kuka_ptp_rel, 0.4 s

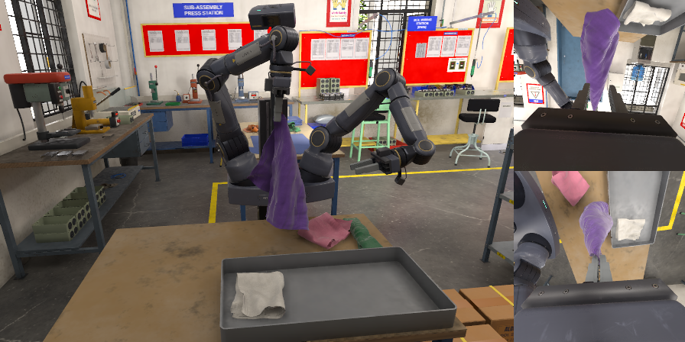R joints -15 30 39 62 -36 112 -43, 431 -65 498, 0 -9 -100, 100 -4 0, 2. L joints 36 30 13 97 45 86 49, 432 198 318, 0 -98 -21, 100 0 0, 35. Torso joints 579. Base. Camera 1437 -218 665, -95 8 -32, 9 100 -3

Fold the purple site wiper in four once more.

R: PTP_REL {A1 -0.22, A2 -0.85, A3 -1.46, A4 0.47, A5 1.39, A6 -1.14, A7 7.37}
R: GRIP(0.0)
L: PTP_REL {A1 -0.26, A2 -0.15, A3 -0.02, A4 0.48, A5 -0.12, A6 -0.67, A7 -0.21}
